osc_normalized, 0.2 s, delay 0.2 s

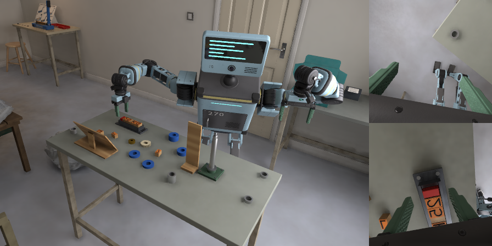R 193 -613 79, 0 1 -100, -91 41 1, 64. L 448 302 287, 0 1 -100, 0 -100 -1, 110. Base. Camera 1619 -45 858, -87 -11 -49, -15 99 5

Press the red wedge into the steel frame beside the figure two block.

[-0.086, -0.084, 0.214, -0.002, -0.004, 0.001, -0.73, 0.000, 0.000, 0.000, 0.000, 0.000, 0.000, -1.00, 0.000, 0.000, 0.000]
